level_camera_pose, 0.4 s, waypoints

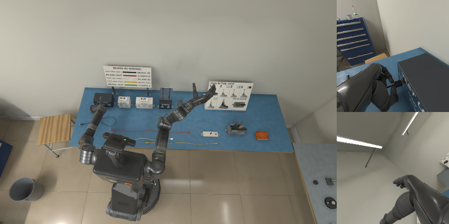R 256 924 701, 25 -14 96, 92 -26 -28, 96, tips 15 -12 123, 21 106 124, 4 106 125, -13 107 122, -28 104 102. L -600 1676 969, 2 87 49, 100 0 -4, 3, tips 17 -33 107, 18 -58 109, 6 -45 62, -10 -43 56, -22 -42 50. Base. Camera 1710, 5 87 49, 100 -5 0
R564731425525486596592474472096t500500500i500500500m500500500r500500500l500500500 L350919492502587549600500496003t500500500i500500500m500500500r500500500l500500500 B500500500

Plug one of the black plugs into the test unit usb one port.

L350919492502587549600500497008t500504500i499495500m500501502r500501501l501500501
